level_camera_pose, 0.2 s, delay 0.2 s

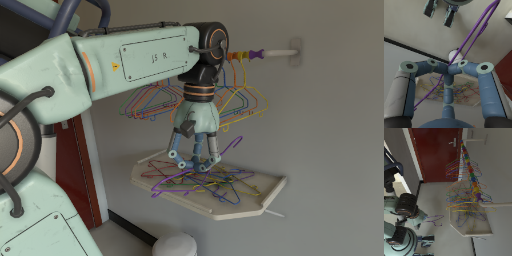R -11 218 459, -13 99 4, -74 -12 66, 1, tips 0 -9 132, 5 5 133, -7 6 133. Base. Camera 490, -2 27 96, 100 7 0
R497554365487599504426488566001t500500500i500500500m500500500 B500500500

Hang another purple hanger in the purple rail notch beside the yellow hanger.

R496554364487599505424486563000t500503498i497496497m503496496
